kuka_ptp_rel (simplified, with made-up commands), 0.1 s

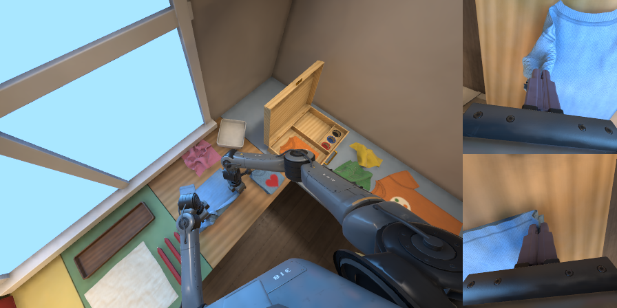R joints 45 16 -85 62 -78 -27 25, 338 -134 45, -29 -11 -95, -90 -32 31, 5. L joints -12 -8 -13 96 -7 -102 -51, 287 82 100, -29 -10 -95, 90 32 -31, 2. Torso joints 622. Base. Head -25 67. Camera 213 -24 951, 36 -17 -92, -42 -91 0

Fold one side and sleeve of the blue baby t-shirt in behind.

R: PTP_REL {A1 0.19, A2 -0.60, A3 -0.04, A4 -1.11, A5 -0.17, A6 0.34, A7 -0.37}
R: GRIP(6.7)
L: PTP_REL {A1 0.80, A2 -0.53, A3 0.98, A4 -1.03, A5 -0.10, A6 -0.16, A7 -0.78}
L: GRIP(1.6)
